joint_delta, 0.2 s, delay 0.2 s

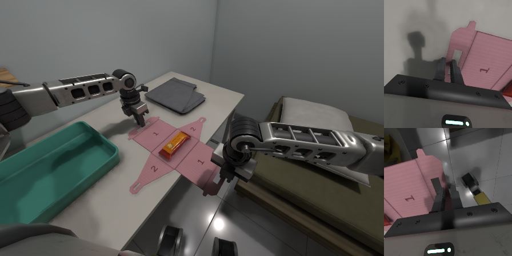R joints 71 28 -90 118 -109 90 -65, 325 -58 9, 0 0 -100, -41 -91 0, 15. L joints 78 53 -88 80 84 -81 3, 502 333 12, 0 0 -100, -41 -91 0, 13. Torso joints 336. Base. Head 11 46. Camera 118 16 431, 68 14 -72, 20 -98 0

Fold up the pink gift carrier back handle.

R500500500500500500500507 L497500499498499504499495 B500500500
